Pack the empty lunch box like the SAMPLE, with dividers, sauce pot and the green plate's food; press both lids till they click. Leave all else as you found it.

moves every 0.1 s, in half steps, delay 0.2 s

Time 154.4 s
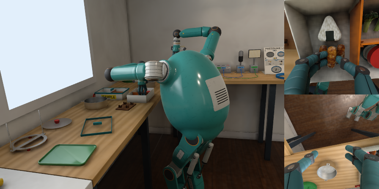C515 R566568743492600504457500410070t500456646i512543647m488543647e638513709 L494620678500600500542500591019t500519645i512482646m488483646e445565621

hold
Lt500501500i500498500m500498500
hold
Lt500501500
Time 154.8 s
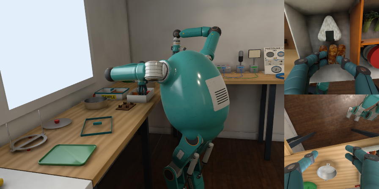C515 R566568743492600504457500410070t500456646i512543647m488543647e638513709 L494620678500600500542500591023t500520645i512481646m488481646e445565621

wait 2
L500482500
L497460499
L495438496
L486428490499498498500t500502500i500499500m500499500
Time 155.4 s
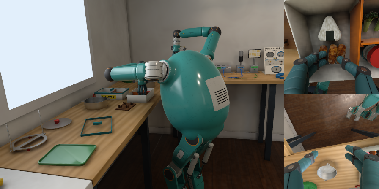C515 R565569743492600504457500410070t500456646i512543647m488543647e638513709 L494618678500600500542500591025t500522645i512479646m488479646e445564621

L459440469499494498500
L431462444500492500500
L416482428500490500500
L412494419500486500500
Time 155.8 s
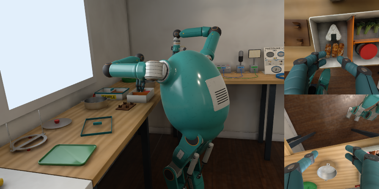C515 R566568743492600504457500410070t500456646i512543647m488543647e638513709 L489605674500600500541500591027t500523645i512479646m488479646e442557617

L412500411497484499500
L416502409497486499500
L422502408500486500500
L423500402500484500500
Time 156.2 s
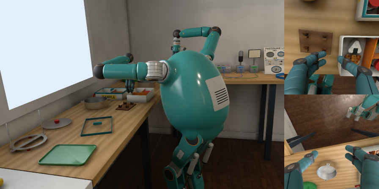C515 R565568743492600504457500410070t500456646i512543647m488543647e638513709 L470602657500600500531500595028t500523645i512478646m488478646e433555593

L428502399498484501500e509468370
L434504397498484501500
L439506394500482500500
L441508390500482500500
